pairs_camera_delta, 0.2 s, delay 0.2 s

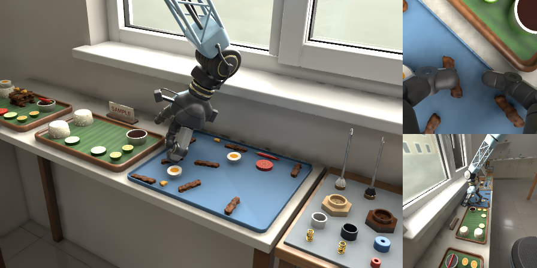R -82 45 1047, -44 80 41, -14 -51 85, 28, tips 0 -26 157, 30 125 157, 0 25 160, -30 122 159. Camera 1336, 2 -89 -45

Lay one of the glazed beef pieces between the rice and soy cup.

position x=+12 y=-4 z=-4 rotation rx=+0.7 ry=-0.7 rz=-0.2 grip=+2 thumb thumb_x=+0 thumb_y=-1 thumb_z=+2 index index_x=+0 index_y=-1 index_z=+0 middle middle_x=+0 middle_y=+0 middle_z=+0 ring ring_x=+0 ring_y=+3 ring_z=-3
